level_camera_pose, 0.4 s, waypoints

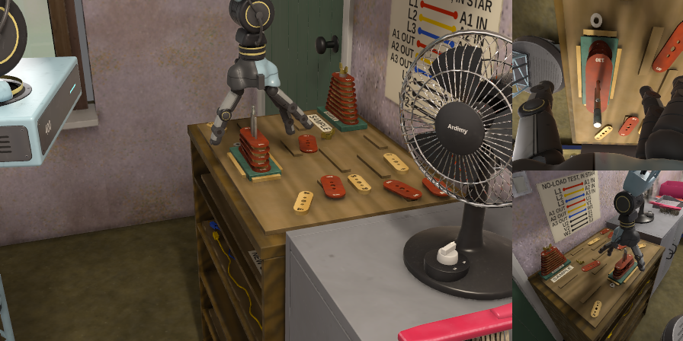R -13 546 1389, 0 100 1, 95 0 31, 152, tips 0 -92 176, 30 124 157, 0 90 179, -30 124 158. Camera 642, -1 42 91, 100 1 0
R497636597500600501595500531152t500500500i500500500m500500500r500500500

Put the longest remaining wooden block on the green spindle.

R500627597501600501590499543131t500515500m500485500
